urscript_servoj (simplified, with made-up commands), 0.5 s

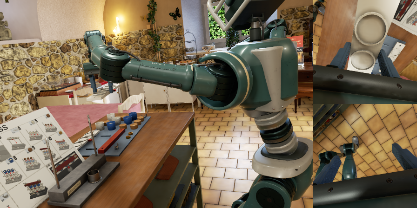R joints -28 116 18 125 102 -67 43, 349 -330 982, 0 0 -100, 0 -100 0, 110. L joints 113 46 -93 72 -79 107 -26, 524 325 1164, 1 0 -100, 81 59 1, 58. Torso joints 413. Base. Camera -363 895 1341, 70 -67 -25, -71 -69 -13
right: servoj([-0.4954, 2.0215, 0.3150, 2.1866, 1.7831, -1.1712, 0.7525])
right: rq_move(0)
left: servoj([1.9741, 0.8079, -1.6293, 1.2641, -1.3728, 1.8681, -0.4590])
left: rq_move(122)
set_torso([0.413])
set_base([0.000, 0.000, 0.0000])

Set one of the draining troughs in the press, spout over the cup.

right: servoj([-0.4878, 2.0159, 0.3109, 2.1915, 1.7797, -1.1735, 0.7539])
left: servoj([1.9764, 0.8106, -1.6281, 1.2689, -1.3718, 1.8696, -0.4567])
left: rq_move(141)
set_base([-0.031, -0.007, 0.0368])
